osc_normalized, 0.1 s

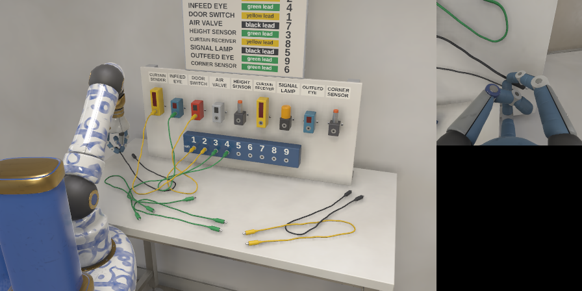R 633 31 81, 8 5 -100, 82 57 10, 12, tips 0 27 100, 7 -1 142, -8 0 142. Base. Camera -887 -382 781, 91 2 -41, 1 -100 -2

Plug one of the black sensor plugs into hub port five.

[-0.135, -0.019, 0.097, -0.004, 0.007, -0.108, 0.84, 0.000, 0.000, 0.000, 0.000, 0.000, 0.000, 0.000, 0.000, 0.000, 0.000, 0.000, 0.000]
